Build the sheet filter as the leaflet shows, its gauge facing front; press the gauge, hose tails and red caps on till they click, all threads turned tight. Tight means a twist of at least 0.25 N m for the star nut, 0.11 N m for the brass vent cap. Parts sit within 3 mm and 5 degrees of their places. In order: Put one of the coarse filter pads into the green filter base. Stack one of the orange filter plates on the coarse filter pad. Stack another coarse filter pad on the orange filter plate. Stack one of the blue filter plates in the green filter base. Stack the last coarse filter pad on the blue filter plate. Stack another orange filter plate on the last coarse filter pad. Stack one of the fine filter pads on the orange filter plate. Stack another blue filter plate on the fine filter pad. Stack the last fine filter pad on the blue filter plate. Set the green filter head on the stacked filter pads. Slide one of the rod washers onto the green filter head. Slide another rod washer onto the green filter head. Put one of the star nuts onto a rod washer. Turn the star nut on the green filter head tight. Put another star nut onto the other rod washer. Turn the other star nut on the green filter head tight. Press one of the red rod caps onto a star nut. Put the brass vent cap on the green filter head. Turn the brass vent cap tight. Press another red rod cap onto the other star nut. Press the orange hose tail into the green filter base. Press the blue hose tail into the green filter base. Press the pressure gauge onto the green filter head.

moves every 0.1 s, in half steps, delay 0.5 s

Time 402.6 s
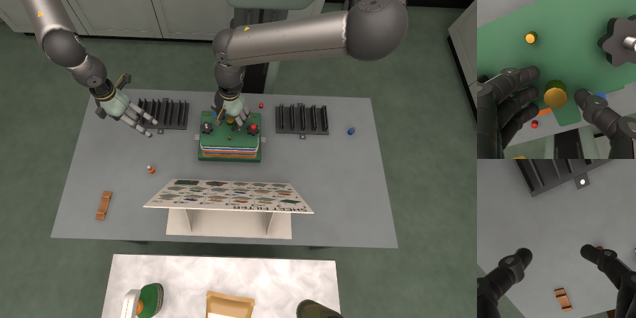C568 R413688358500600500594500466051t500465645i523602629m500533647r477602630e379587416 L496688360499600500406499535037t500528645i523474647m500473647r477474646e558579342

L504498502500390500500
L502498502500390500500e498498500
L504500502500390500500e496498500
Re500502498 L504498502500392498500e494492502
L504498502500392500500
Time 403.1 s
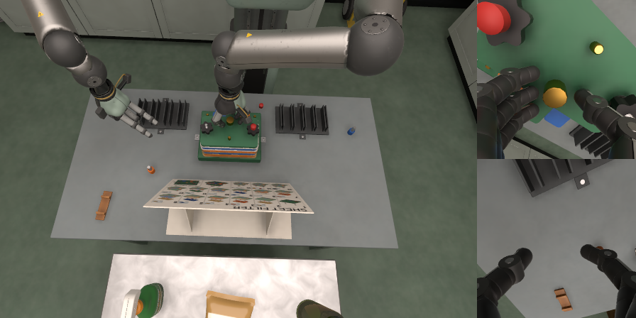C568 R413688358500600500594500466051t500465645i523602629m500533647r477602630e379587416 L496688360499600500423499436037t500528645i523474647m500473647r477474646e561587341

L502498502500390500500e500502500
L504498502500390500500e498498500
L502498502500390500500e494492500
L502498504500390500500e498502500
L502498502500392500500e500502500
